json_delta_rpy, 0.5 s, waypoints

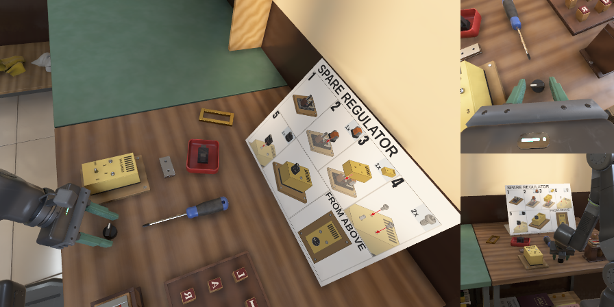R 184 -352 764, -18 -62 -76, -96 28 0, 49. Camera -70 -470 1363, 52 -27 -81, -30 -95 12

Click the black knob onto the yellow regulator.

{"arm": {"position": {"x": -1.1, "y": -0.9, "z": -4.3}, "grip": 0.08}}
